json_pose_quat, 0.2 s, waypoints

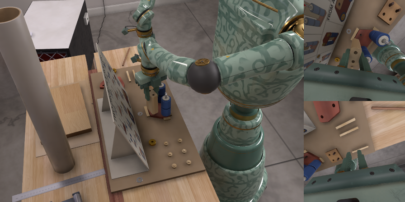R 349 -323 112, 0 0 -100, -25 -97 0, 20. L 415 -47 135, 0 0 -100, -98 -20 0, 28. Base. Camera 679 791 959, -21 -68 -70, -94 33 -3
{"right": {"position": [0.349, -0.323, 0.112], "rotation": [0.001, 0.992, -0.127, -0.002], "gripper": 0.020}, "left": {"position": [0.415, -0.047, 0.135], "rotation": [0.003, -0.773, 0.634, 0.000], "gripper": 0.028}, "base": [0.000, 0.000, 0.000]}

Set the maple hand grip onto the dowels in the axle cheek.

{"left": {"position": [0.411, -0.064, 0.136], "rotation": [0.003, -0.721, 0.693, 0.000], "gripper": 0.000}}
